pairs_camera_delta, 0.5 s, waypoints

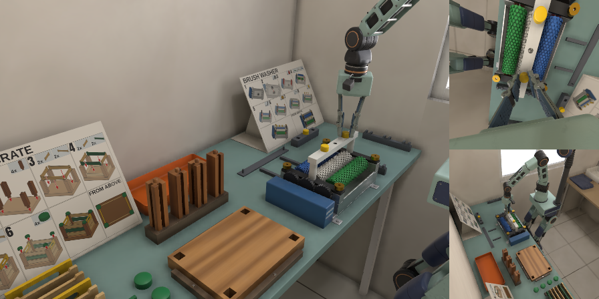R 382 -62 1175, -1 89 45, -97 -12 22, 22. Base. Camera 654, 0 -89 -45

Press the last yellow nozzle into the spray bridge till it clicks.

rotation rx=-0.1 ry=+0.2 rz=-0.4 grip=+12 | base forward=+0 left=-1 turn_left=+0.0
